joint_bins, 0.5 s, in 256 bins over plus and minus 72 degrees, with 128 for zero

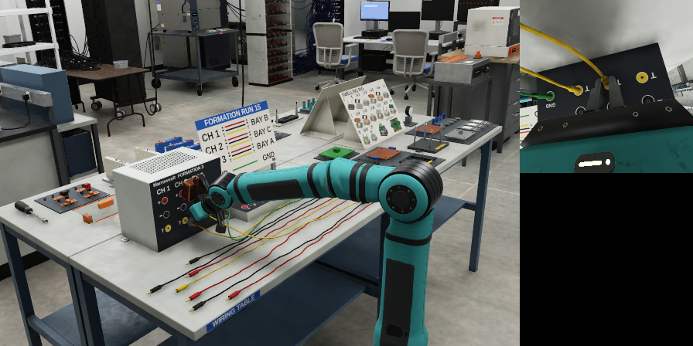R joints 0 -7 113 -14 26 17, 741 -28 79, 74 -11 -66, 14 99 0, 10. Camera -305 1071 795, 54 -77 -35, -83 -56 -5

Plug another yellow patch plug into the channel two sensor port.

128 130 126 128 128 127 0
